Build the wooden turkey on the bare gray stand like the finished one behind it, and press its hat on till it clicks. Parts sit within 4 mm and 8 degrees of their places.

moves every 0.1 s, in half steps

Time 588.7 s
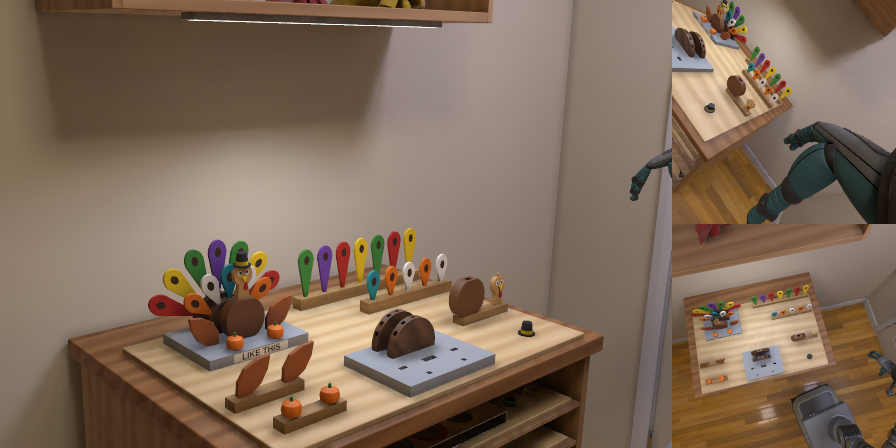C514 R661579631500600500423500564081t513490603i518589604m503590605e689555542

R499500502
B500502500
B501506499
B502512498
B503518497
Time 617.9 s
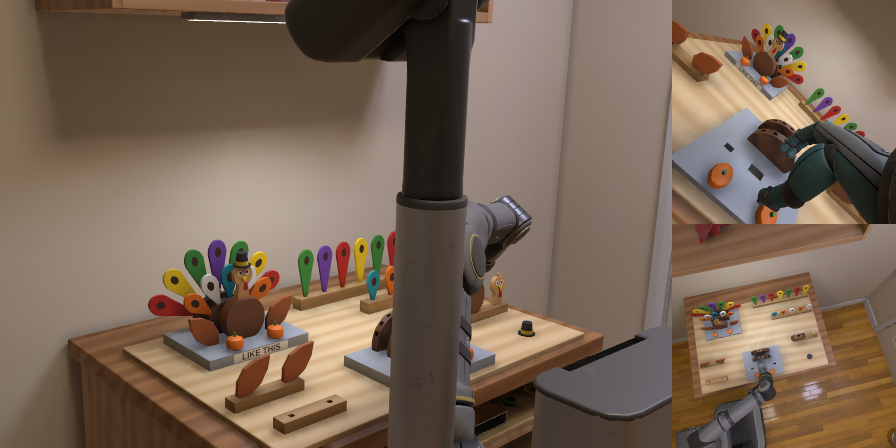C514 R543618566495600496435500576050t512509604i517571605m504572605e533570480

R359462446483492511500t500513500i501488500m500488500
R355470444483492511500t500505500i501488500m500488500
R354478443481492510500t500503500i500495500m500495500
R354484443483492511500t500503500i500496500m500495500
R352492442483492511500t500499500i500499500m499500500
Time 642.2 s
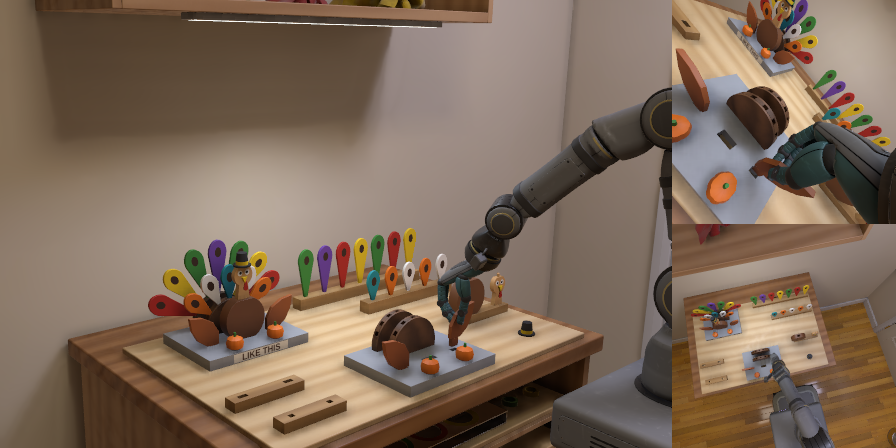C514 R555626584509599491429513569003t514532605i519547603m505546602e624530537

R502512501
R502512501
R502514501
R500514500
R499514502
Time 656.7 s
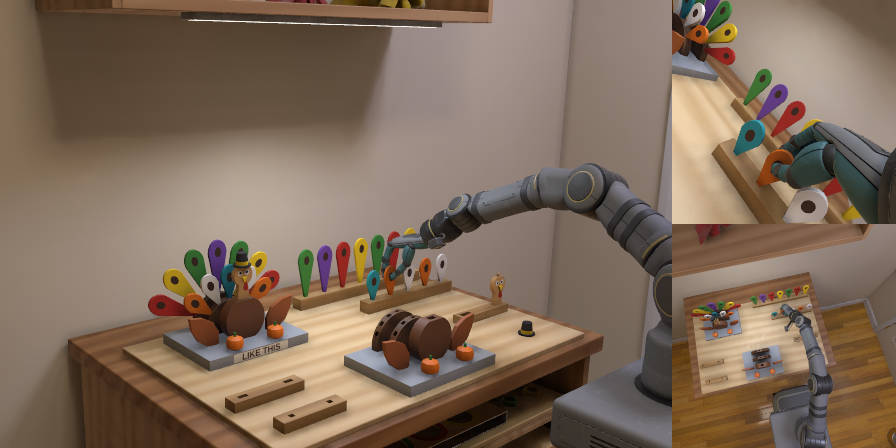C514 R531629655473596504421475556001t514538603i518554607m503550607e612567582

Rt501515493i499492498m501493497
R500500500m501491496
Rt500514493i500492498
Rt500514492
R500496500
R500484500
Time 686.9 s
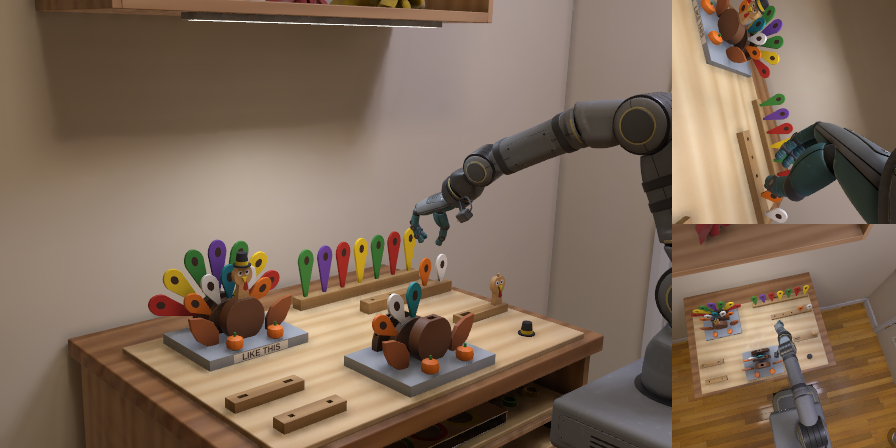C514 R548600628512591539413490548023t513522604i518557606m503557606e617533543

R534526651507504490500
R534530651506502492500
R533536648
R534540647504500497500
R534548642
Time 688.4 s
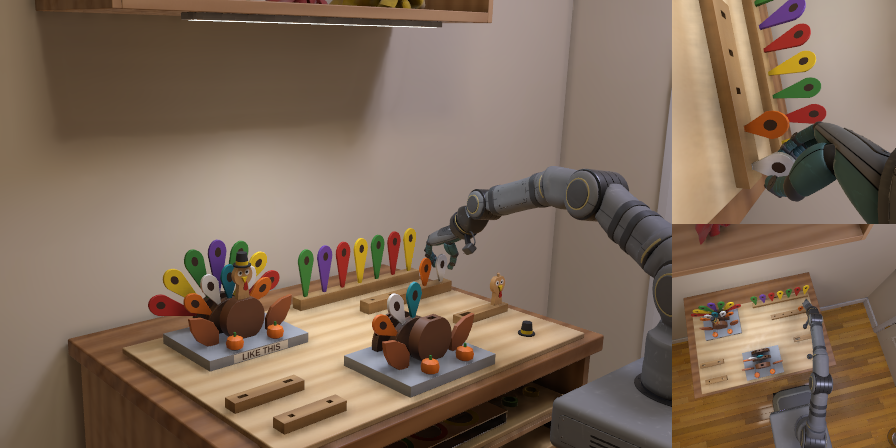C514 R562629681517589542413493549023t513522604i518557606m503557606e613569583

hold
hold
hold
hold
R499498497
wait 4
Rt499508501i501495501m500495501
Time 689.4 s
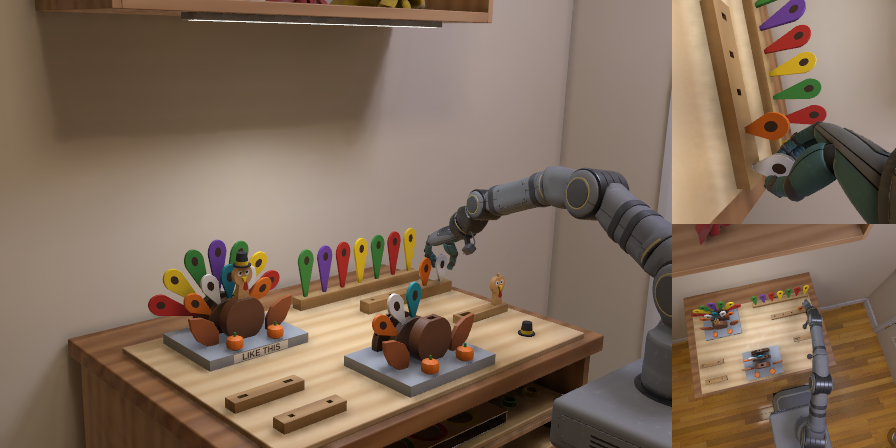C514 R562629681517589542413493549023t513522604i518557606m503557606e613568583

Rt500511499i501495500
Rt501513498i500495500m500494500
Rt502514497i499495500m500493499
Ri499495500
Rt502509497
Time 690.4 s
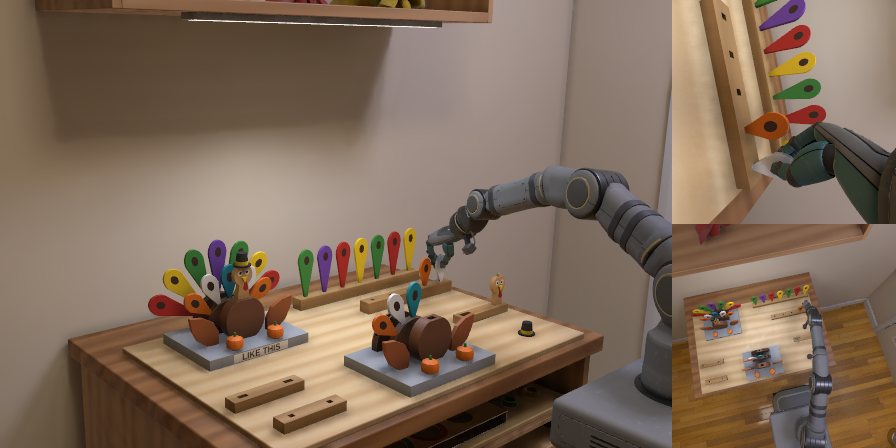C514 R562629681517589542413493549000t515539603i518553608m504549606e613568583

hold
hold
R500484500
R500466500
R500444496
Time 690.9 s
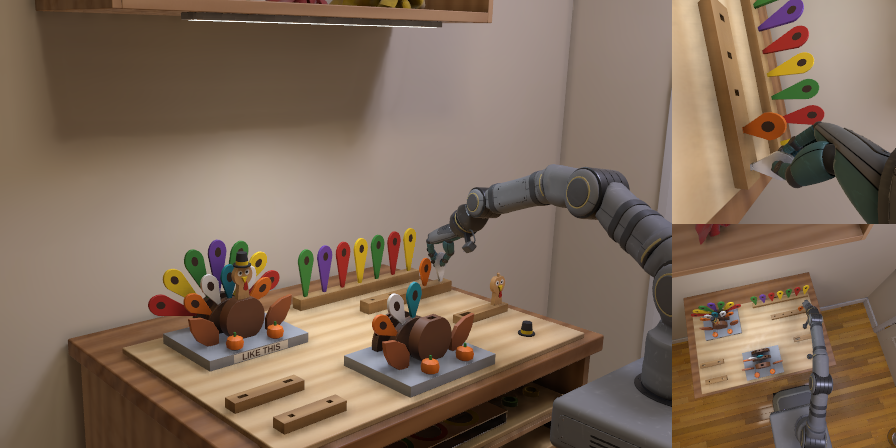C514 R562627681517589542413493549000t515540602i518554608m503549606e613567583

R499432486
R496424455
R492422421
R488428385499502502500
R485436361498502504500
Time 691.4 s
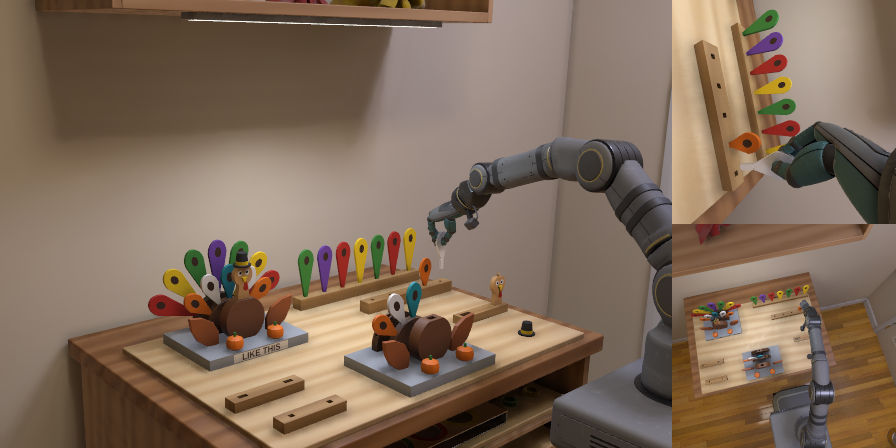C514 R560612669517589542413493549000t515540602i518554608m503549606e615552573

R484448349495502506500
R484458342492500507500
R483468340488500510500
R483474340486500513500
R480480340481500519500
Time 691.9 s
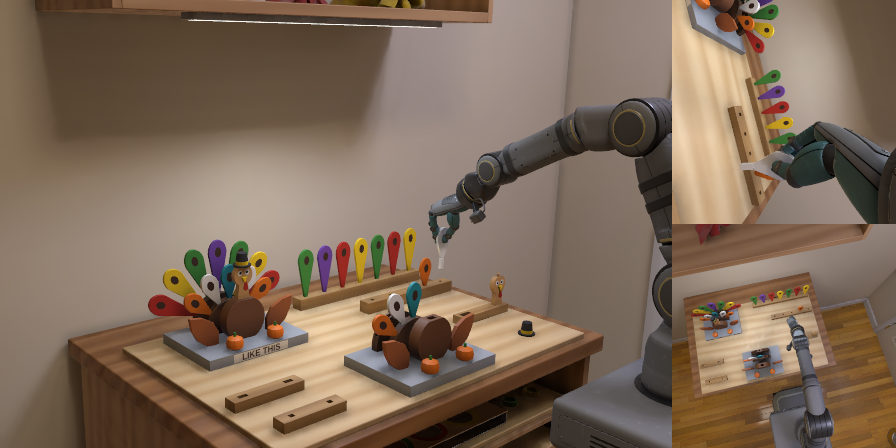C514 R556603636511592538414489550000t515540602i518554608m503549606e619534549

R480486340476500524500
R477496341474500527500
R476504343473500529500
R473518355474500527500
R470530371476500524500
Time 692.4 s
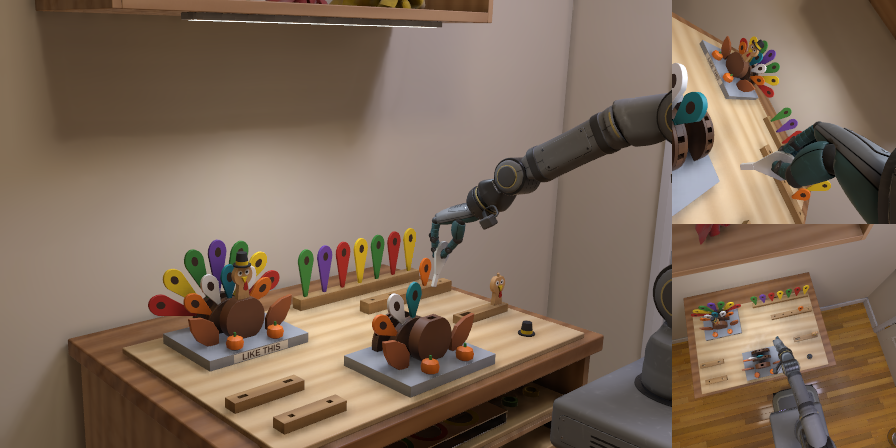C514 R551602602492597522417481553000t515540602i518554608m503549606e630528532

R474536407483500516500
R479536441490498511500
R488524471
hold
R496502498498500499500
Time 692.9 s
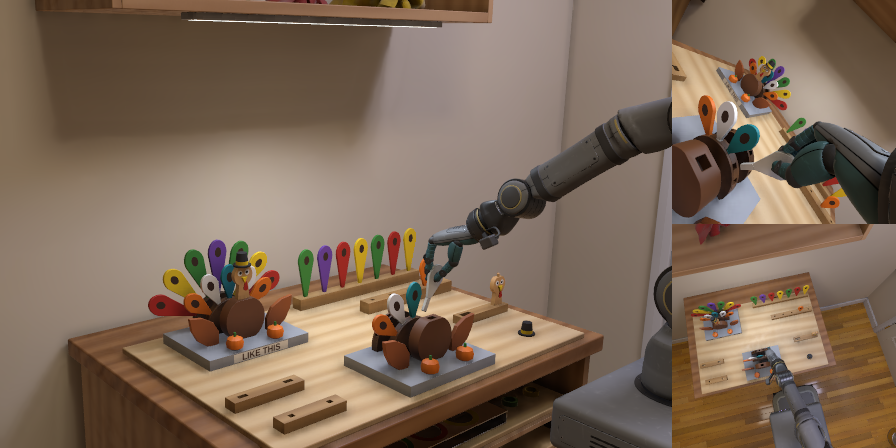C514 R547608588484598515418479554000t515540602i518554608m503549606e631528530

R499500502
R499500502
hold
hold
hold
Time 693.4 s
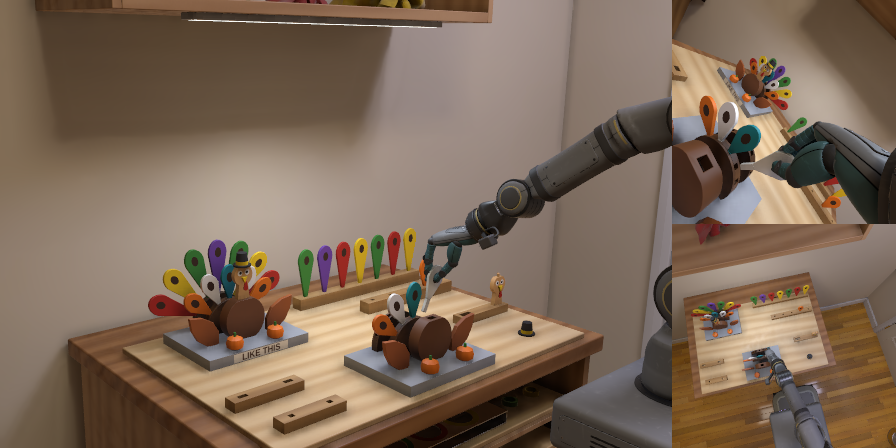C514 R546609588485598514418479554000t515540602i518554608m503549606e631528530

hold
hold
R501500503
R500500504
hold
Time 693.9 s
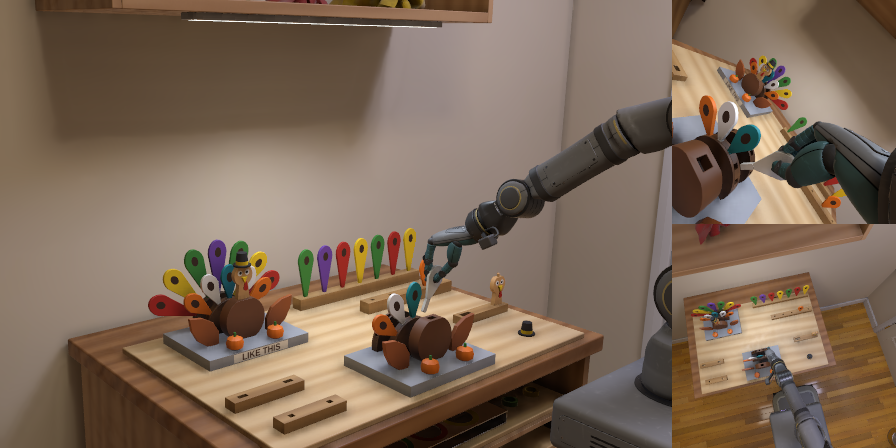C514 R546609588485598514418479554000t515540602i518554608m503549606e631528530

hold
hold
hold
hold
hold
hold
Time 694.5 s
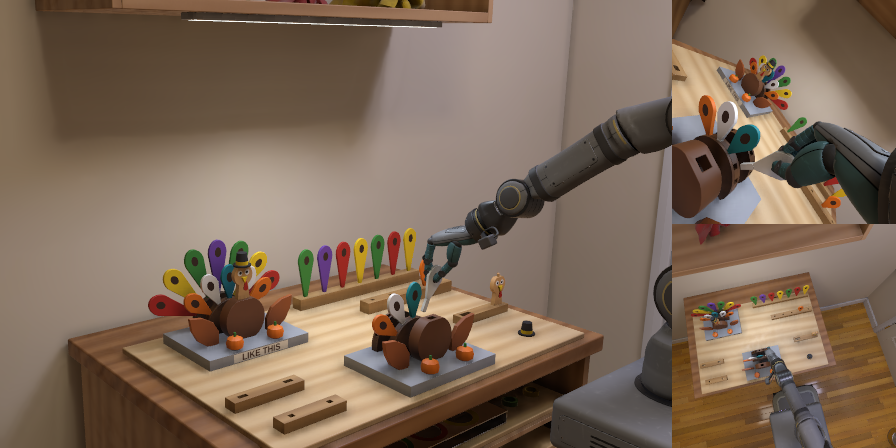C514 R546609588485598514418479554000t515540602i518554608m503549606e631528530

hold
Re506500505
hold
R500500500
hold
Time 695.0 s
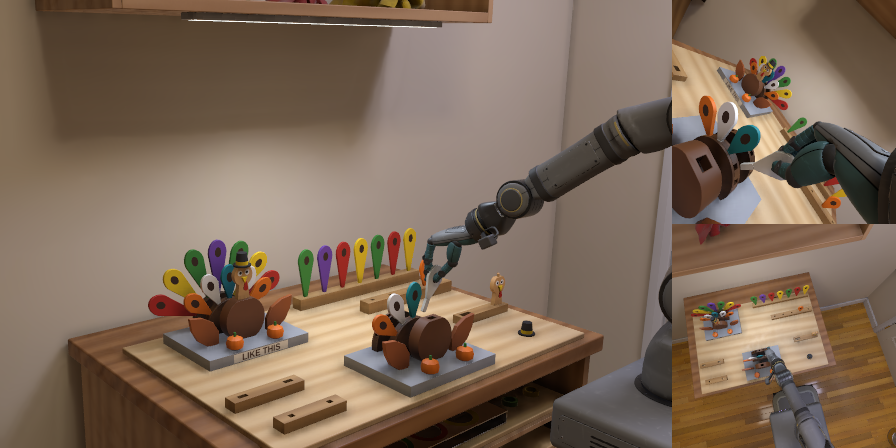C514 R546609588485598514418479554000t515540602i518554608m503549606e631528531

Re505500507
hold
hold
R501498503499498502500e511500513
R503500504499492506500e519502524
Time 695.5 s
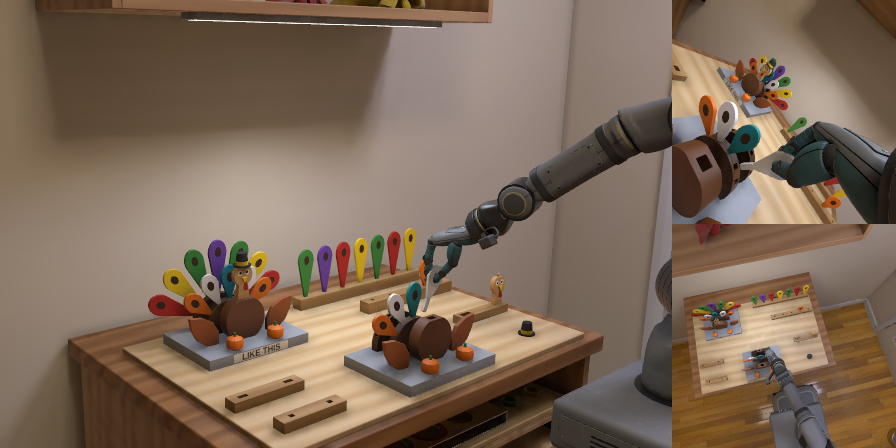C514 R546609588485598514418479554000t515540602i518554608m503549606e632528532

R502506501496488507500
R504514502496490507500
R500518500496494503500
R498516499
R496514498500498500500
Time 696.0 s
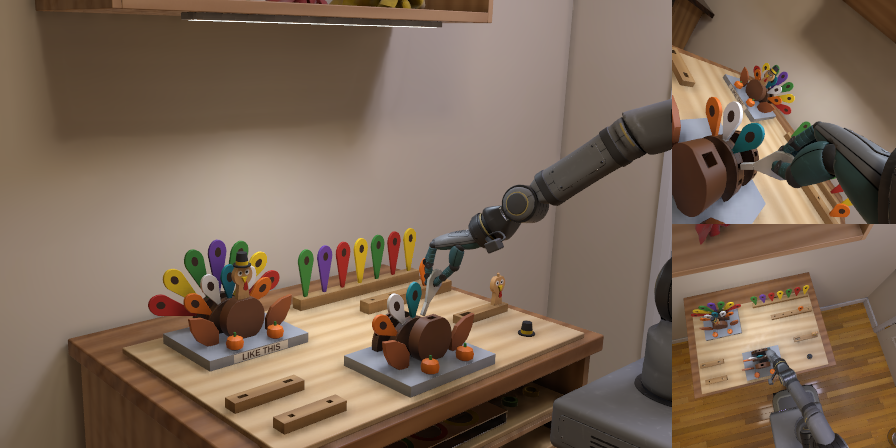C514 R547610588480597511416477549000t515540602i518554608m503549606e636529538

R496512498
R495512497
R495512497
R495514497
R495514497
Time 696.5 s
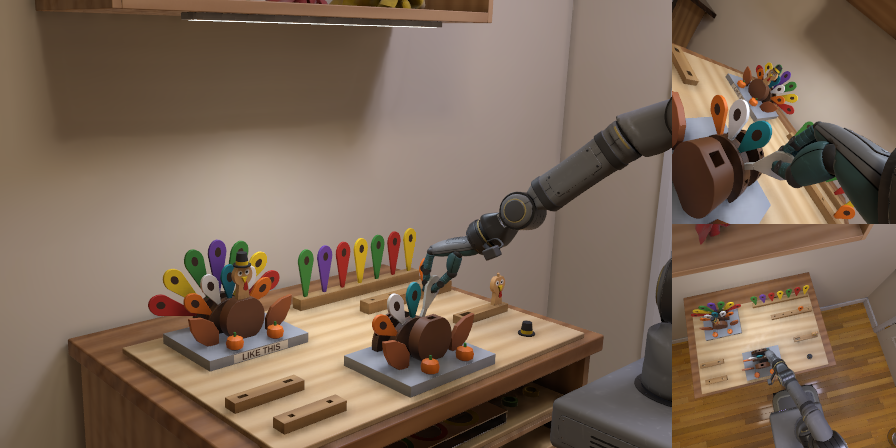C514 R545613587480597511416477549000t515540602i518554608m503549606e634529539

R495512497
R496512498
R496512498
R496510498
hold
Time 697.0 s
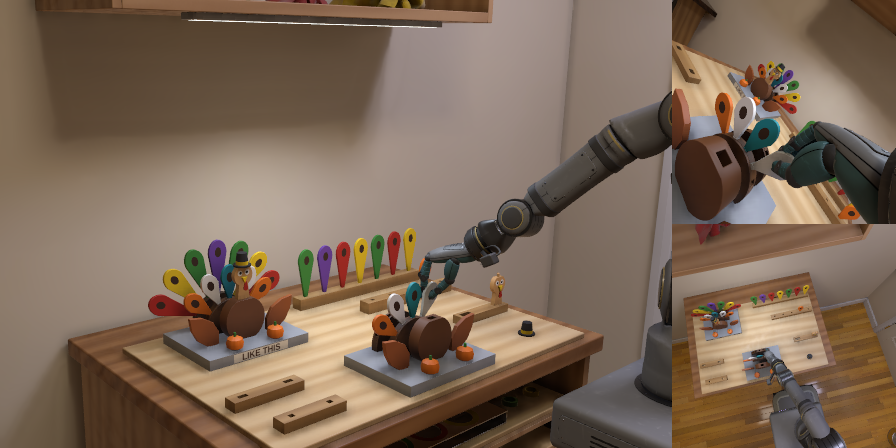C514 R544616586480597511416477549000t515540602i518554608m503549606e632529540

R500502500
hold
hold
Rt499501500i500493499m500498500
Rt500501500i500498500m500499500
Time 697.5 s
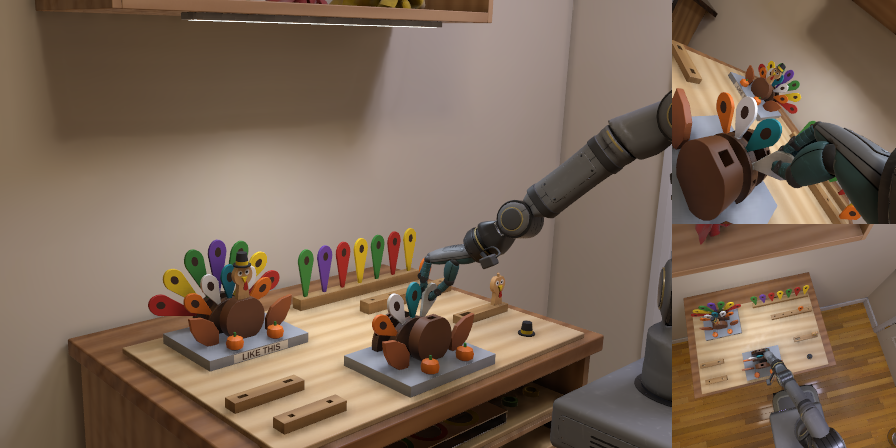C514 R544617586480597511416477549000t515539602i518555608m503549606e632529540

Rt500500499i500501500m500501500
Rt500501499
Rt500500499i500505500m500502499
R501496503t500499499i500504499m500502499
R504482505t500495500i499508499m500505500
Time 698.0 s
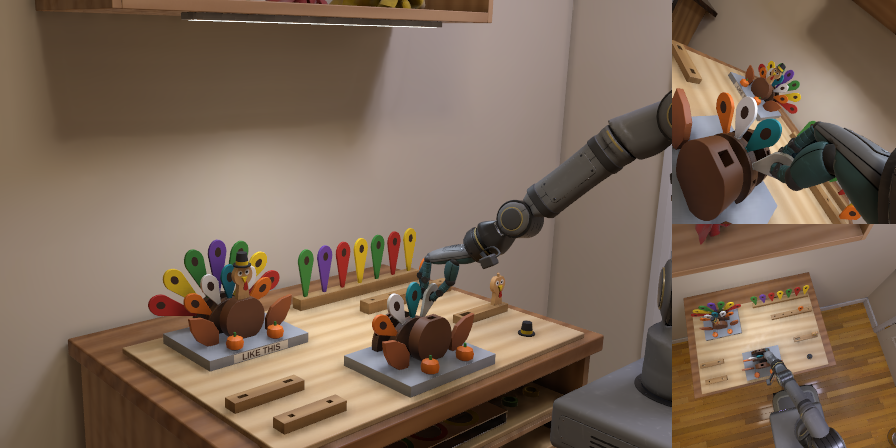C514 R544616586480597511416477549004t515537603i518555608m503551606e632529540

R510468507t499486501i499509497m500507500
R515452510t498487502m500505499
R516446513i500499498
R514434521i500496500m501500500
R507410538501500498500i500495500
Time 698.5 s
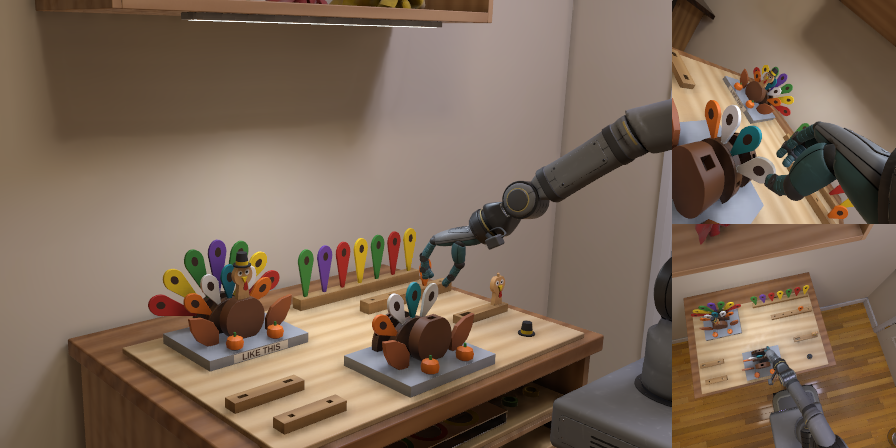C514 R547607588480597511416477549023t513523604i517560606m503558605e638529537

R500388561501502498500t499499500e512498490
R488380584502504496500e477498492
R480390594500504496500
R474408588502502496500e381504456
R472424578505500498500e368514455
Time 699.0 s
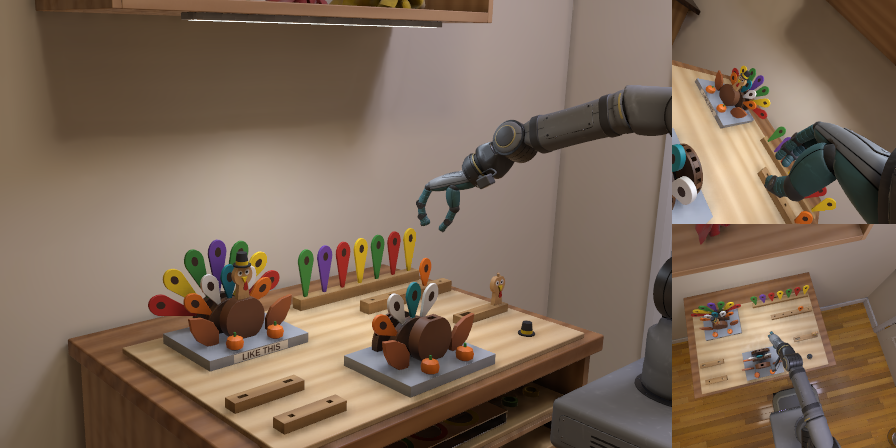C514 R545585604483598512416480551023t512522604i517558606m504557606e630529533

R473440574e381524478
R474454584504500500500e393534514
R475462611503502499500
R480480636504504497500
R490510653
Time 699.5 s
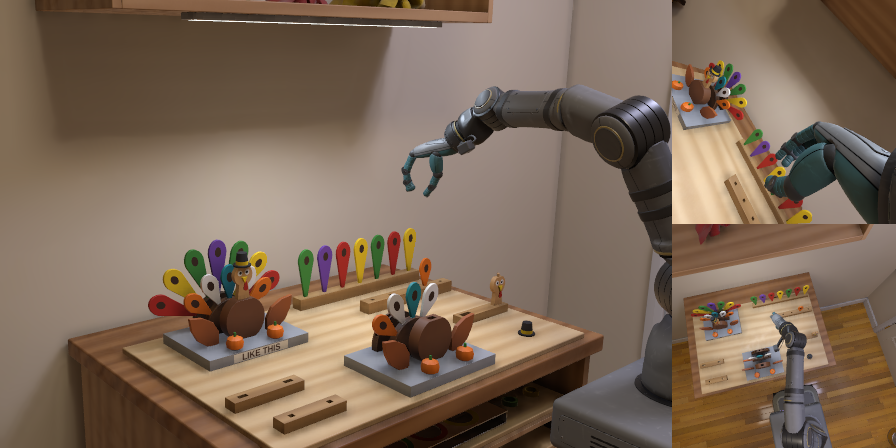C514 R539574624485598515416479550023t512522604i517558606m504557606e604537537

R505544654504502497500
R521572644504502497500
R530592631504504497500
R538608617504504497500
R542618606504504497500e500576581
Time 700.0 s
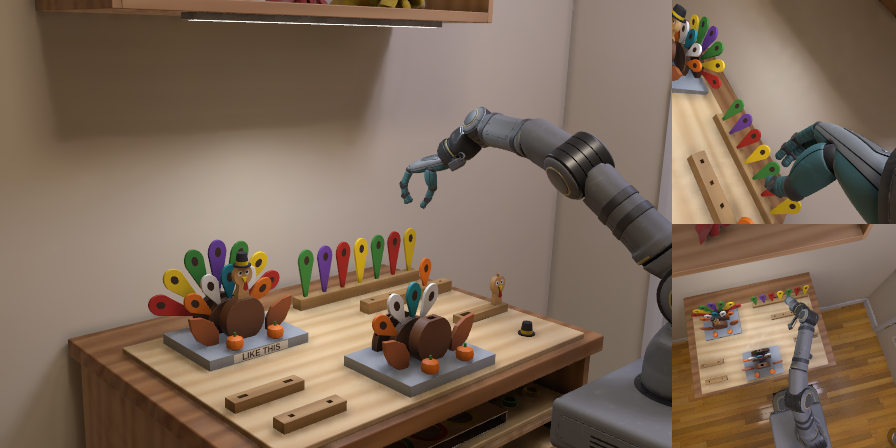C514 R543589654488598517416481551023t512522604i517558606m504557606e597553562

R543628595504504497500
R540630582505504498500
R535624566504504497500
R528610546
R516592526
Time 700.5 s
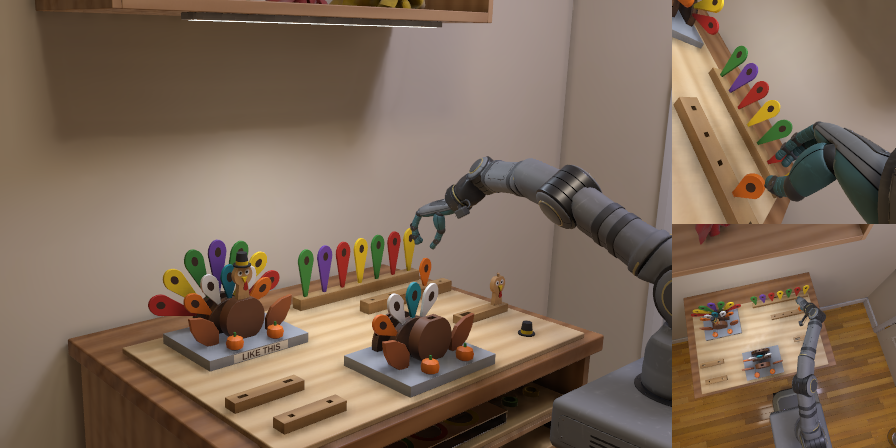C514 R550613670491598519417482553023t512522604i517558606m504557606e599569575

R508576511
R503560504
R502544501
R502526501
hold
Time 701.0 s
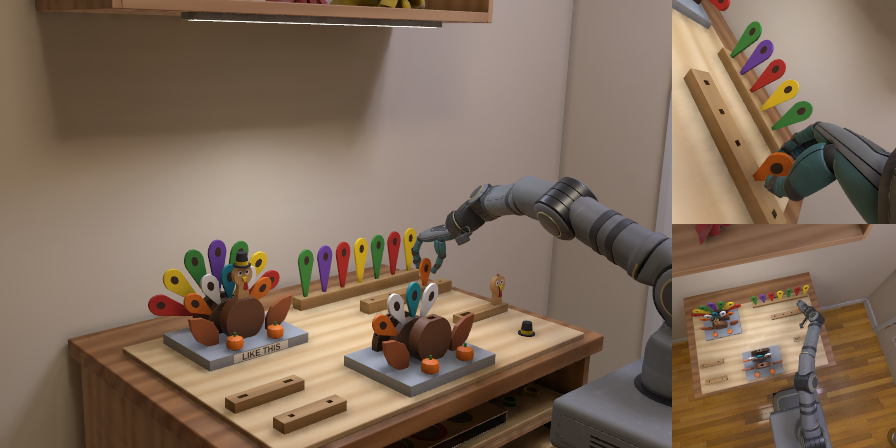C514 R552628672491598519417482553023t512522604i517558606m504557606e599574578

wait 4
R501498498
hold
hold
R500498500
hold
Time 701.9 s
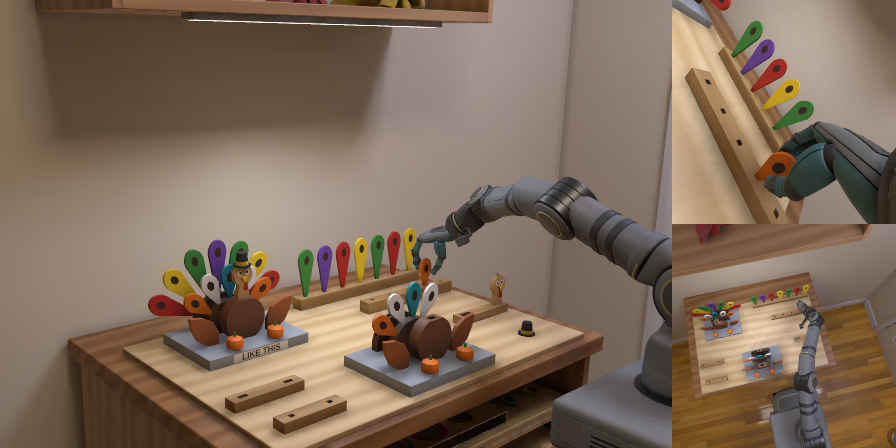C514 R552629672491598519417482553023t512522604i517558606m504557606e599573577

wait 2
Rt500508500i501495500m499494500
Rt500511499m499495501
Rt501511499i501495500m500494500
Rt502512498i500495500m500493499
Rt502510498i500495500
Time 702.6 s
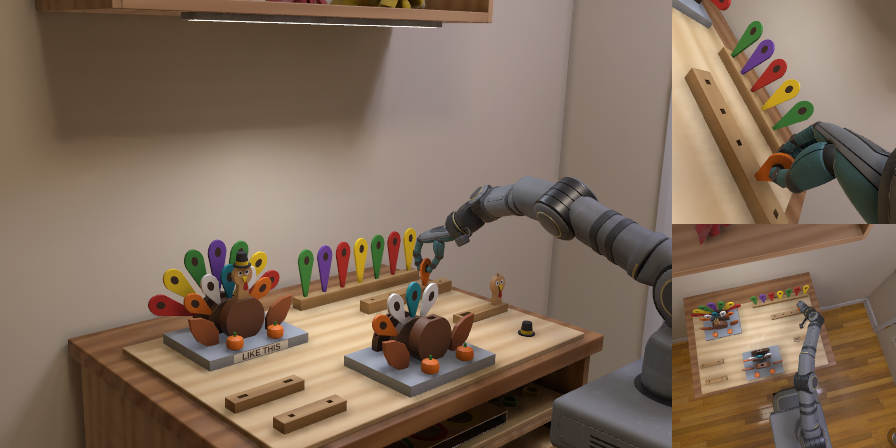C514 R552629672491598519417482553005t513534603i518552606m503550606e599573577

Rt501509498i499495500
Rt502513496m501496499
Rt502516493m501494498
Rt502519491i500493499m501492497
Rt502519490m501490496
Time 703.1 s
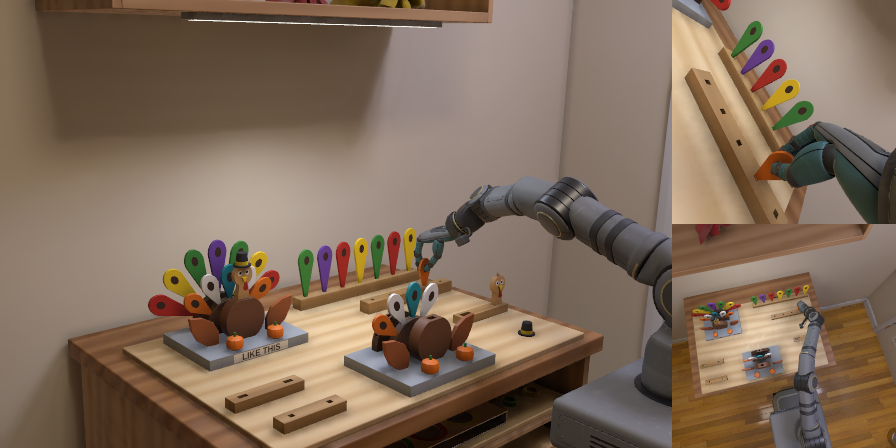C514 R552629672491598519417482553000t514538603i518553607m504549606e599573577

Rt501519489m501490495
Ri499492498
hold
R500496500
R500482500
